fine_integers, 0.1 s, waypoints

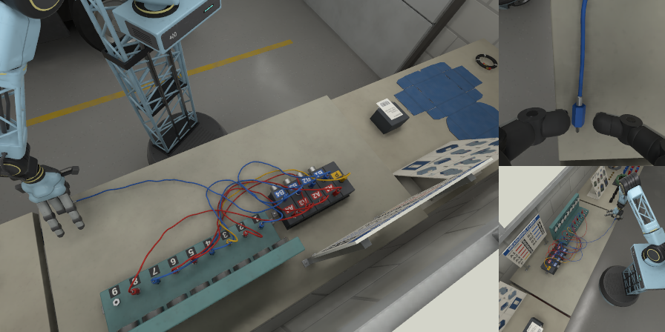R 147 -679 46, 2 -8 -100, 86 -51 6, 22, tips 0 -24 158, 30 124 157, 0 22 160, -30 125 157. Base. Camera 796 -588 907, -19 40 -89, 84 54 6
14702,-67894,4581,26653,15074,-269,2248,0,-2412,15801,3034,12437,15729,0,2166,16015,-3034,12460,15669,0,0,0

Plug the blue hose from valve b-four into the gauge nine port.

14814,-67832,2803,26199,15840,-165,2292,0,-2474,15823,3034,12414,15789,0,2177,16047,-3034,12465,15663,-12,-5,-6
